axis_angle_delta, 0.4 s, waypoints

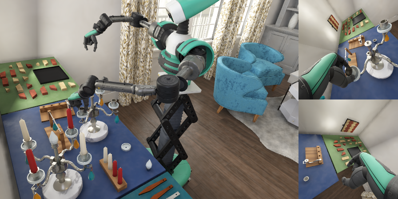R 498 -302 415, 2 5 -100, 83 -56 -1, 24, tips 15 20 124, 15 74 125, 6 44 74, -10 41 66, -22 40 59. L 580 172 263, -2 -4 -100, -62 79 -2, 13, tips 19 -28 124, 15 -66 125, 6 -45 63, -11 -43 56, -22 -42 51. Base. Camera 562 1089 891, -29 -80 -52, -95 29 9

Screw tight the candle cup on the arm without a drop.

right position: 0.0 0.0 0.0; gripper: 2.4; thumb: 0.0 0.0 0.0; index: 0.0 0.0 0.0; middle: 0.0 0.0 -0.1; little: 0.1 0.0 -0.1
left position: 0.0 0.1 0.0; rotation: 0.11 0.11 -0.99 0.3; gripper: 1.7; thumb: 0.0 0.3 0.0; index: 0.0 -0.4 0.0; middle: 0.0 0.0 0.0; ring: 0.0 0.0 0.0; little: 0.0 0.0 0.0
base: 0.0 0.0 0.0
